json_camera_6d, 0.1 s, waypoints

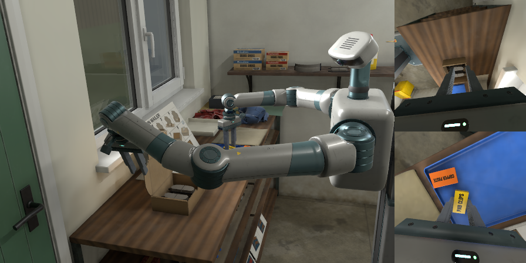R 176 88 2055, 6 94 34, -76 26 -59, 38. L -204 134 1342, 19 70 68, -94 -6 33, 35. Base. Camera 821, -6 -94 -34
{"right": {"position": [0.176, 0.088, 2.055], "rotation": [0.647, 0.226, -0.728, -0.761, 0.261, -0.595], "gripper": 0.038}, "left": {"position": [-0.204, 0.134, 1.342], "rotation": [-0.273, 0.708, -0.652, -0.943, -0.062, 0.327], "gripper": 0.035}, "base": [0.000, 0.000, 0.000]}

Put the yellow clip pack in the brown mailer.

{"right": {"position": [0.162, 0.053, 2.019], "rotation": [0.646, 0.228, -0.728, -0.761, 0.260, -0.594], "gripper": 0.028}, "left": {"position": [-0.203, 0.134, 1.342], "rotation": [-0.264, 0.708, -0.655, -0.946, -0.058, 0.319], "gripper": 0.035}, "base": [0.000, 0.000, 0.000]}
